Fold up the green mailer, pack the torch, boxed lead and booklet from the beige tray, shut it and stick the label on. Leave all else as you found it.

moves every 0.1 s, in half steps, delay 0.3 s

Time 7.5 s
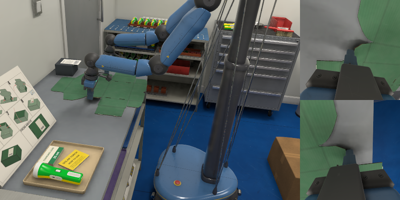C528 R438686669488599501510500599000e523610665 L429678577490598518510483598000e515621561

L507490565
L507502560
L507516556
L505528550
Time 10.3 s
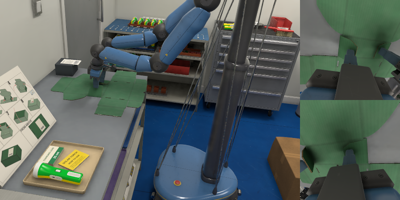C528 R435684637486597480509521597000e520607656 L434671597490597521509480598000e517622567

R532424552504500498500 L539504400486500493500
R545440568507500495500 L542504398486500493500
R553468581508500492500 L542506398486502493500
R558494588511500491500 L541510399486502493500
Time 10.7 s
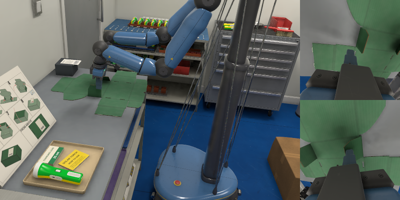C528 R438671643486597481509520598000e527613659 L442668576494599513510488599000e523626561

R561506589513500490500 L538520402487500495500
R561508589513500490500 L534536408489500496500
R562508591511498491500 L524558421494500496500
R562510591511498491500 L517572440497500497500
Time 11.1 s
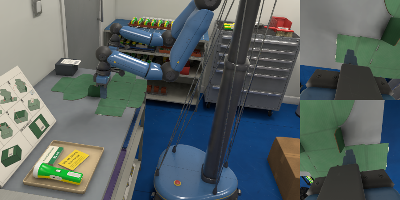C528 R451668662491599489510512599000e535619665 L451671555498600503510497599000e530628556

R558522588511500491500 L510558467
R552536584510500493500 L505536491
R541558574507500495500 L500516500
R529572555
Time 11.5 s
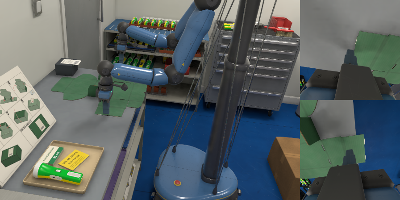C528 R464671681498600497510504599000e543623670 L455684542501600501510499599000e533629553

R516560530
R503536507 L500500500
R499516498
hold
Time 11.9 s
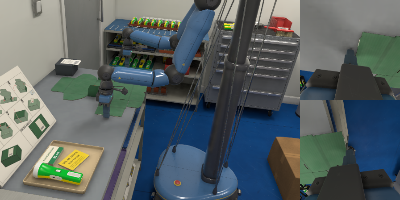C528 R470684694500600499510501599000e547625673 L455686542500600500510500600000e534629554

hold
hold
R506504499 L502506504498502501500
R510508498 L502510505
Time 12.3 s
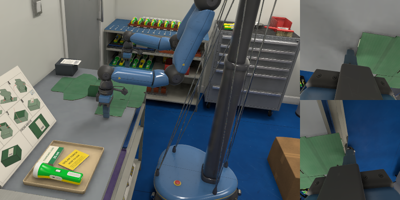C528 R470686693500600500510501599000e547625673 L455686541500600500510500600000e534629554

R505506491502502499500 L502508510
R500502485 L502504514
R498500486 L503502516
R499500492 L502502514
